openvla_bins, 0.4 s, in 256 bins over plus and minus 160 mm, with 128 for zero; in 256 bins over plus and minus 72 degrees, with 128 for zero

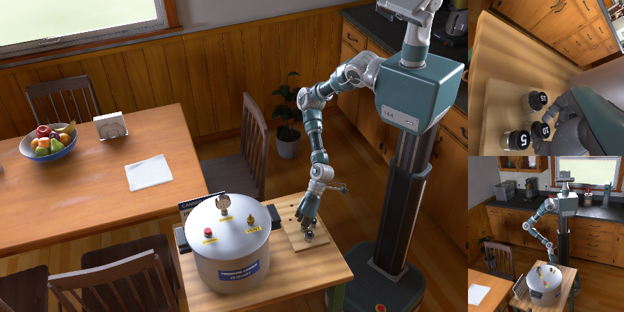R 292 273 1731, -16 70 69, -35 62 -71, 13, tips 15 27 124, 15 68 125, 6 44 74, -10 40 66, -21 39 60. Base. Camera 2089, -9 -77 -63

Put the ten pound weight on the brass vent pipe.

127 128 128 128 128 128 0 129 139 125 129 116 125 128 128 126 128 128 126 128 128 126 128 128 128
